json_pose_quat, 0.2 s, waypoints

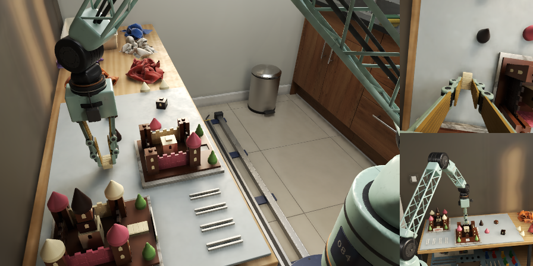R 726 -435 840, 0 0 -100, -100 -1 0, 28. Base. Camera 646 322 1454, -23 -77 -60, -96 28 0
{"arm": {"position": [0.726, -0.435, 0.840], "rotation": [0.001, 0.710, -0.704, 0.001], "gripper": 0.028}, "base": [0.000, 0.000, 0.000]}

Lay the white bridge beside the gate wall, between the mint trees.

{"arm": {"position": [0.725, -0.434, 0.886], "rotation": [0.001, 0.713, -0.701, 0.001], "gripper": 0.026}}
